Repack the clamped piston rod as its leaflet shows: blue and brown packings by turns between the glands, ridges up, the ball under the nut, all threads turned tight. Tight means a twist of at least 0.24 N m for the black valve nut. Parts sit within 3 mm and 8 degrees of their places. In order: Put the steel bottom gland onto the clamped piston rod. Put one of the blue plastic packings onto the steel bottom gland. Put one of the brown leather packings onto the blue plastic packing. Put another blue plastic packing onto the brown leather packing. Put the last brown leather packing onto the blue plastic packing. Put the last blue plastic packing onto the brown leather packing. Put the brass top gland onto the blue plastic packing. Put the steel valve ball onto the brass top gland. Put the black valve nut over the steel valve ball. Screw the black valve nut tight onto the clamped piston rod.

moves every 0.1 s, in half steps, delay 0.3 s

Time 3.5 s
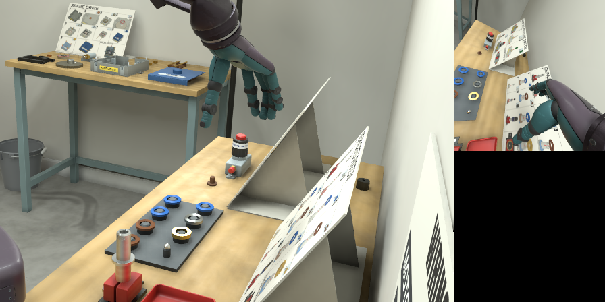C519 R505553445500600500571500571096t515488623i521606624m504606625r487607622l472604602e401491415

hold
B499504500
B495514500
R497498501 B490527500
B485539500
B481549500
B479556500
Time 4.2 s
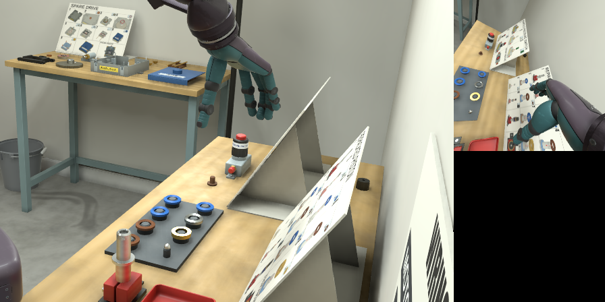C519 R503554446500600500571500571096t515488623i521606624m504606625r487607622l472604602e399491416

B479558500
R498500499 B479557500
B480552499
B483544499
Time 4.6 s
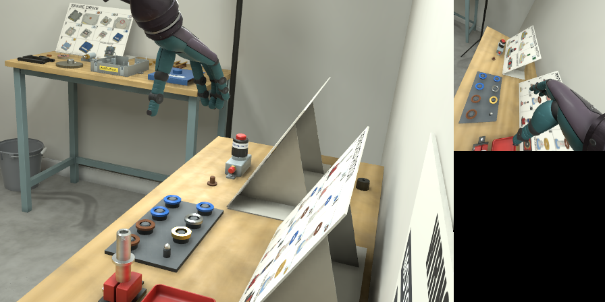C519 R481553456500600500571500571096t515488623i521606624m504606625r487607622l472604602e380491425

B488533500
B492521500
hold
hold
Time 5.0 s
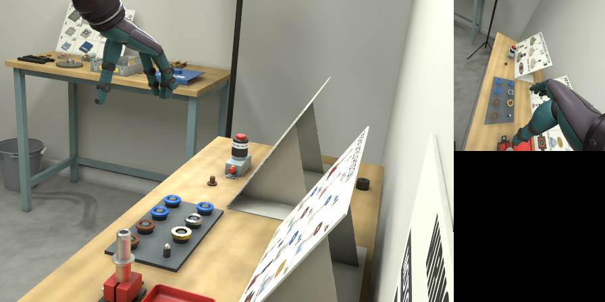C519 R460553465500600500571500570096t515488623i521606624m504606625r487607622l472604602e358491435

hold
hold
hold
hold
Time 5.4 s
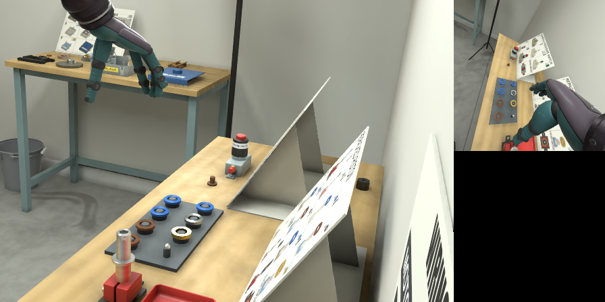C519 R457553466500600500571500570096t515488623i521606624m504606625r487607622l472604602e353491437

hold
hold
Rm500498500
Ri498500500m500481499r500489501l500498501
Ri496500500m500456485r500458494l502476507
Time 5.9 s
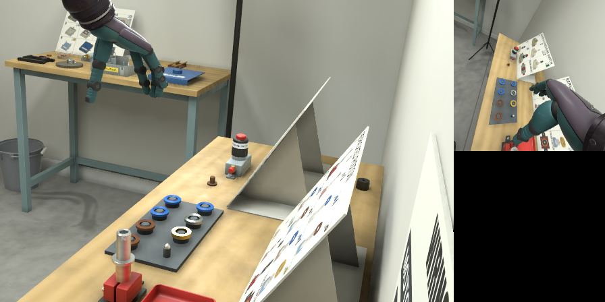C519 R457553466500600500571500570096t515488623i521606624m504606625r487607622l472604602e353491437

Ri495500500m502444462r502436467l506446496
Rm502457456r503447447l507438468
Ri498500500m502480467r502475452l504460454
Rm501495486l502487464
Rm500499493
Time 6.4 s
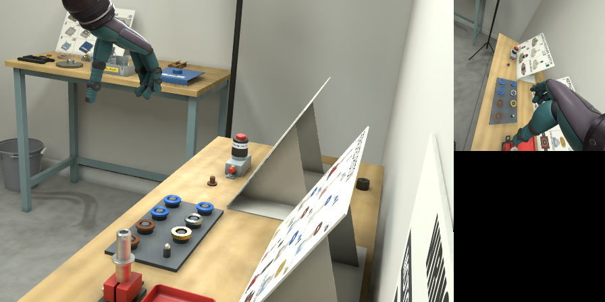C519 R457553466500600500571500570081t515488623i518606624m504563611r488565615l474579609e353491437

Rt500501500i499499500m500500495r500500498l501501494
R505506504502506501500t500511501i499489501
R515518511503516503500t500512501
R522530519505528504500t500515501i500485501
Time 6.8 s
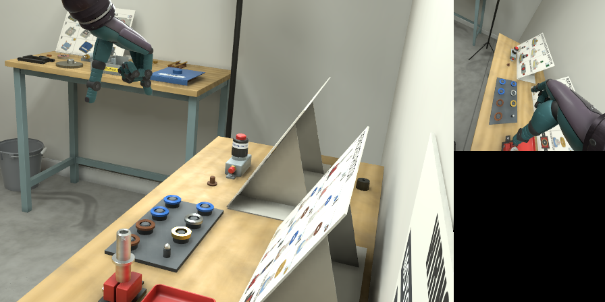C519 R457553466500600500571500570071t515488623i516605624m506543578r490540567l478539564e353491437

R529538524508538506500t500507501i501493501r500500499l500500499
R530542526509544504500t500522500i501478500m500500498r500500497l500500497
R528542526511546505500t500509500i500492500m501500500r500500499l500500499
R527542523511548505500t501522498i501480498m500500498r500501498l501500498
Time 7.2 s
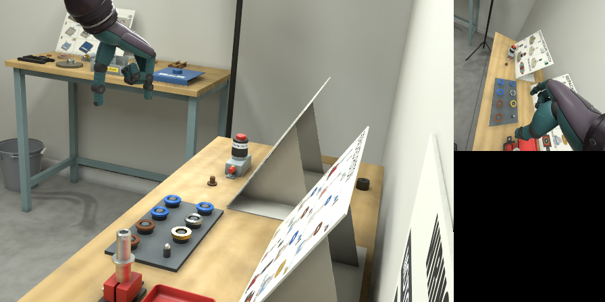C519 R459556468499600501576500565053t515500624i515593625m506543574r490540567l479539560e354491438

R526538520512548503500t500492500i500510500m500500501r500500502l500500501
R524538519512548503500
R522536519510548502500t499486500i499514500r500500502
R521534518511548500500m500500501
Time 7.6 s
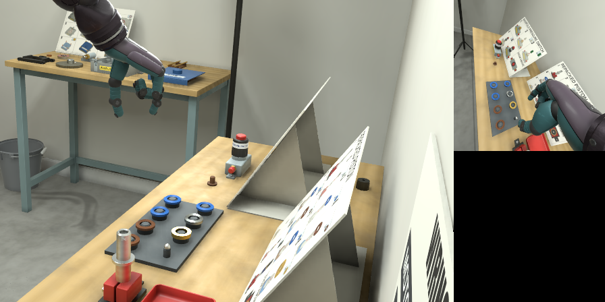C519 R464562472496600507589500545029t515516625i515577626m507543573r490540565l478540559e357491440

R519534517511548500500
R519534517513548499500
R519534515513548499500
R518534514512548499500
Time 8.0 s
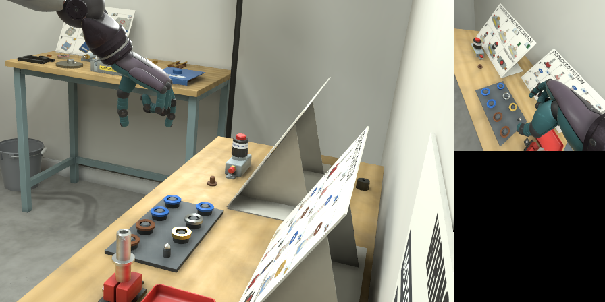C519 R468568476497599514598500520043t515507625i515587625m506543574r490540566l478540559e360491442

R518534514512548499500
R517534516512548497500
R515534515512548497500
R515534515511548496500
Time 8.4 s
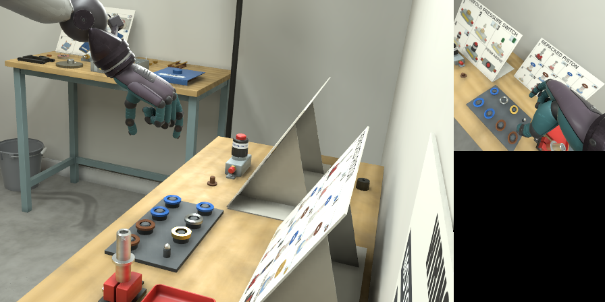C519 R471574479502598521600500493044t515506624i515587625m506543574r490540566l478540559e363492445

R516534514511548496500
R516534514510548493500
R515534515510548493500
R513534515510548493500
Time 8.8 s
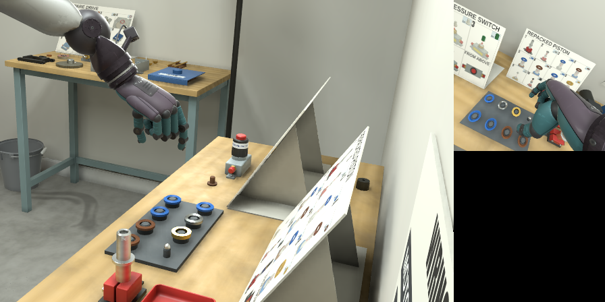C519 R474580482509596525595499468044t515506624i515587625m506543574r490540566l478540559e366493451

R513534515510550491500
R513534515509550491500
R513534515509548491500
R513534515507548490500
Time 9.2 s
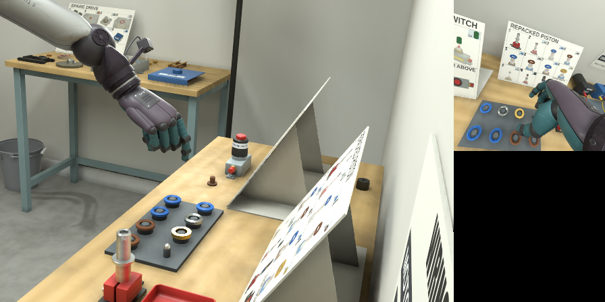C519 R477585484519595527583499444044t515506624i515587625m506543574r490540566l478540559e368495461

R515536515507548490500
R513538515507548490500
R514540517507548490500
R514542517505548489500
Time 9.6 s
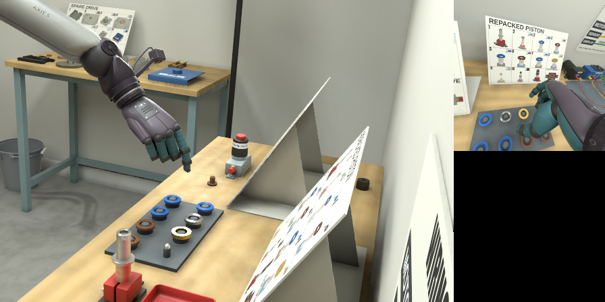C519 R480591487530592524565499424044t515506624i515587625m506543574r490540566l478540559e369501475

R514544517505548489500
R516546518503548488500
R516546518503548488500
R516550518503546488500
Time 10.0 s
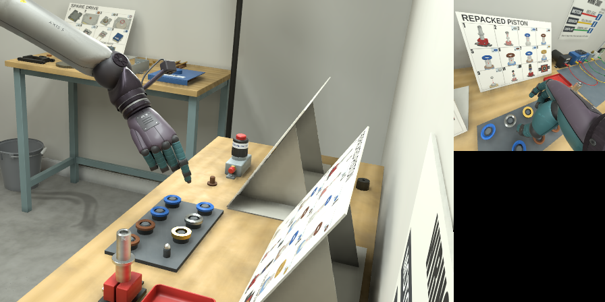C519 R482597490541589518542499409044t515506624i515587625m506543574r490540566l478540559e372509488

R516554518503546488500
R516562518500542489500
R517568516500536491500
R514566513500526496500
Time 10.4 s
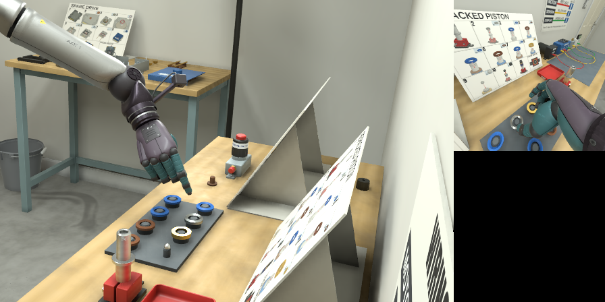C519 R485604493550586507517498401044t515506624i515587625m506543574r490540566l478540559e376521500

R508556506
R504538502
R503522499
R500510500
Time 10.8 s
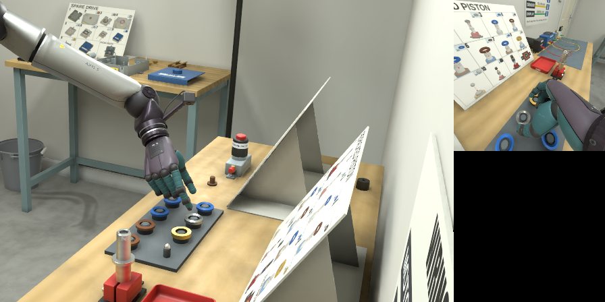C519 R488615495555583496496498400044t515506624i515587625m506543574r490540566l478540559e381534508

hold
hold
hold
hold
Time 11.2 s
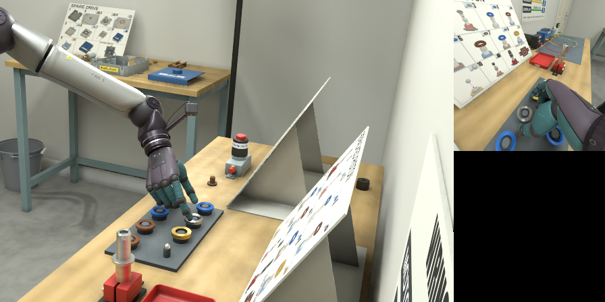C519 R489620496555583495493498400044t515506624i515587625m506543574r490540566l478540559e384538510

hold
R500498496
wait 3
R503510497t500506500i500495500
R506522496
R508530497i500495500
R506528496t500504500i500495500
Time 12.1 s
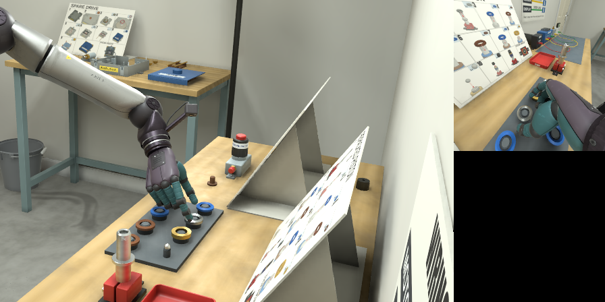C519 R489620496555583495493498400044t515506624i515587625m506543574r490540566l478540559e383538510

R503520497t500503500i500495500
R502512496t500503500i500495500
R500506496t500503500i500495500
Rt500504500i500495500
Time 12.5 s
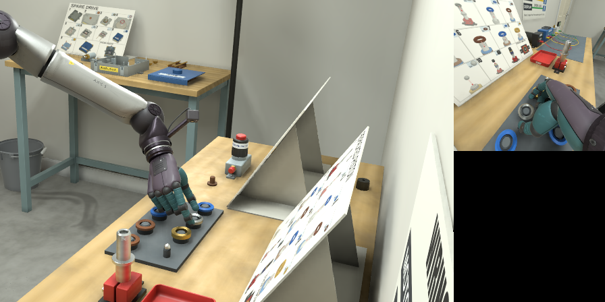C519 R490624495555583495493498400035t515512624i515581625m506543574r490540566l478540559e385540510

Rt500504500i500495500
Rt500504500i500495500
Rt500504500i500495500
Rt500504500i500495500
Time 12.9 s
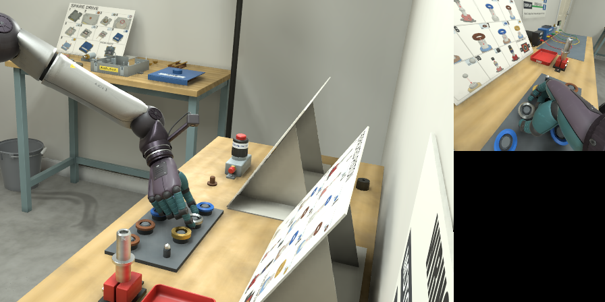C519 R490625495555583495493498400028t515516624i515575625m506543574r490540566l478540559e385541511

Rt500501500i500495500
Rt500504499i500496499r500500499
Rt501509498i501492498m500500497r500500497l501500498
Rt501514498i501488497
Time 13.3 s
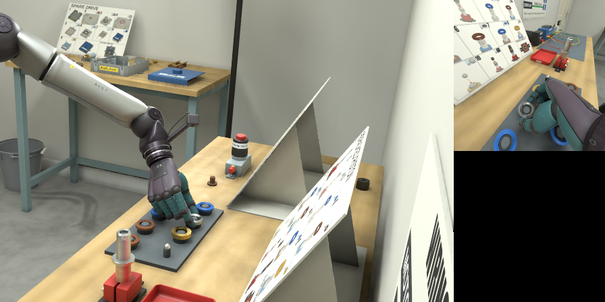C519 R490625495555583495493498400023t515519625i515570626m506543574r490540566l478540559e385541511

R501490498t501513498m500500497r500500497l501501497
R501474498t501513498i502487497m500500497r500500497e500482491
R499448493m500500497l501500498
R494422484501502498500m500500497r500500497l500500498
R486404468500506500500m500500497l500500498
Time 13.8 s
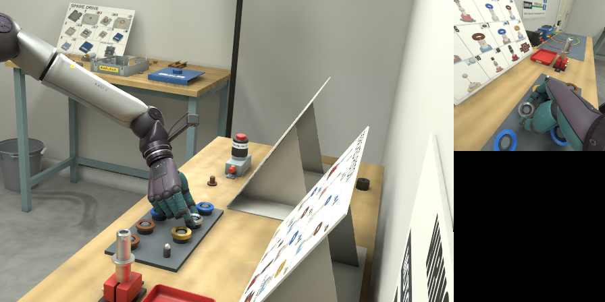C519 R490625495555583495493498400021t515521624i515569625m506543571r490540563l479540557e385541511

R478394446500508500500
R468396424500510500500m500500497r500501497l500501498
R463404407500512500500
R458418394500512500500m500500497l500501498
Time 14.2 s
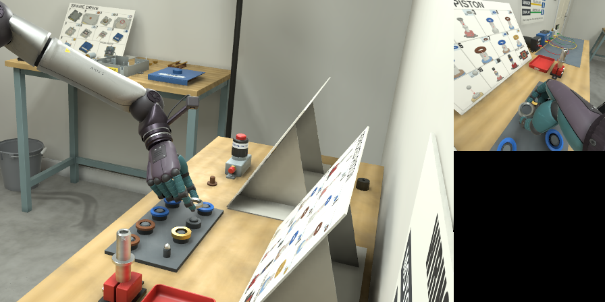C519 R489613493555583494492499400021t515521624i516569625m506544567r490540560l479540554e383534508

R453430383500512500500
R451442378500514500500m500501498r500501499l500501498e466438448
R449452372500514500500
R448464372500514500500
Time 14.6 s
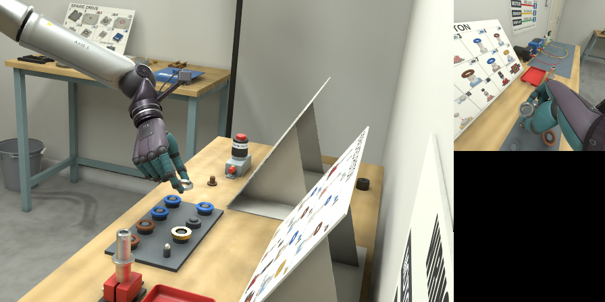C519 R483598478555583491486499401021t515521624i516569625m506544564r490541557l478541552e377523501

R447472369500512500500t501513497m500501500r499501499
R446484371500512500500
R449496374500510500500
R455508386499508502500
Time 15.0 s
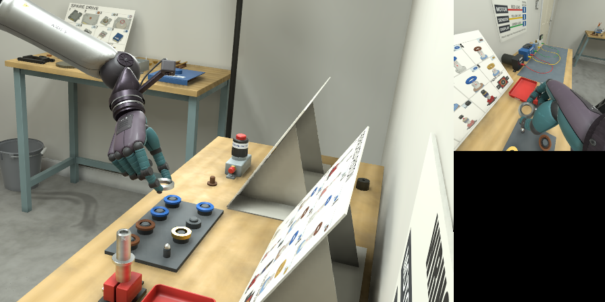C519 R475590458554583487479499402021t515521624i516569625m506545563r490542557l478542551e372513493

R461522402499506502500
R469528427e509494491
R480532452e513502501
R487526475e511506505
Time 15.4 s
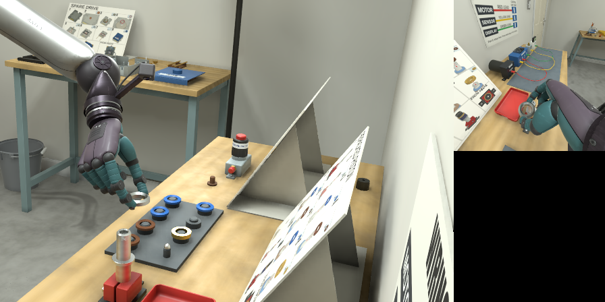C519 R468590439553583485474499403021t515521624i516569625m506545563r489542556l478542551e368507487

R495518487e510506507
R496510494e505504504
Re504502502
hold
